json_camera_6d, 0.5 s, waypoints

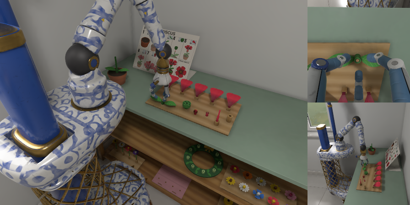R 42 -33 1033, -1 79 61, -47 -54 70, 40, tips 0 -28 146, 24 14 146, -24 14 147. Camera 669, 0 -79 -61
{"arm": {"position": [0.042, -0.033, 1.033], "rotation": [-0.883, 0.280, -0.376, -0.469, -0.544, 0.696], "gripper": 0.040, "thumb": [0.000, -0.028, 0.146], "index": [0.024, 0.014, 0.146], "middle": [-0.024, 0.014, 0.147]}}

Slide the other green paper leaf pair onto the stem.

{"arm": {"position": [0.044, -0.008, 1.050], "rotation": [-0.885, 0.282, -0.371, -0.466, -0.540, 0.700], "gripper": 0.040, "thumb": [0.000, -0.028, 0.147], "index": [0.025, 0.014, 0.146], "middle": [-0.025, 0.014, 0.147]}}
